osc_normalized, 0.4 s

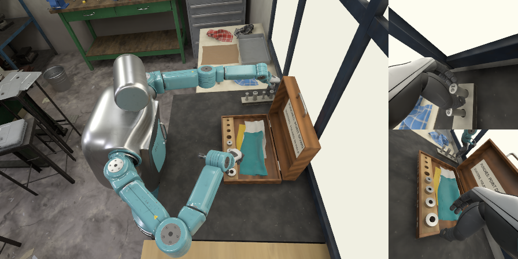R 493 -114 133, -1 0 -100, 64 77 0, 51, tips 15 14 125, 21 79 126, 4 80 126. L 750 411 69, 0 0 -100, -77 -64 0, 38, tips 15 -21 125, 21 -73 126, 4 -73 125. Base. Camera 461 -613 1005, -13 63 -77, 99 5 -12

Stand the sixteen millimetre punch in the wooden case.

[0.000, 0.000, 0.000, 0.000, 0.000, 0.000, -0.06, 0.000, 0.000, 0.000, 0.000, 0.000, 0.000, 0.000, 0.000, 0.000, 0.000, 0.000, 0.000, 0.000, 0.000, 0.000, 0.42, 0.000, -0.027, 0.001, 0.000, 0.038, 0.000, 0.000, 0.032, 0.000, 0.000, 0.000, 0.000]
